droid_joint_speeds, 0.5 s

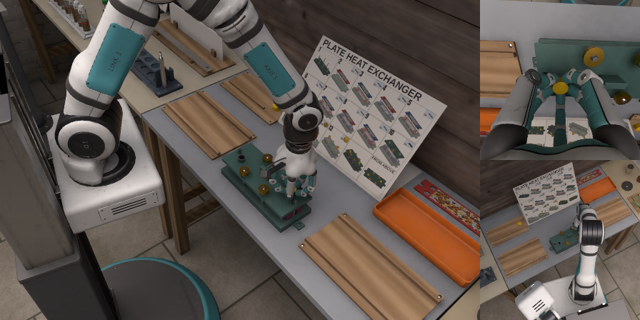R joints 18 23 122 0 35 -68, 477 -137 85, 0 0 -100, 64 77 0, 22, tips 0 -19 147, 18 -6 146, 12 15 146, -10 16 146, -18 -5 146. Torso joints 667. Base. Camera 50 -701 886, 31 63 -71, 90 -43 2

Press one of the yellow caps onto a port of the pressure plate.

[0.00, 0.03, 0.00, 0.00, -0.03, 0.00, 0.96, 0.002, 0.002, -0.002, -0.002, 0.004, -0.003, -0.004, -0.003, -0.003, 0.002, -0.005, -0.002, 0.004, -0.001, -0.002, 0.000, 0.000, 0.000, 0.000]
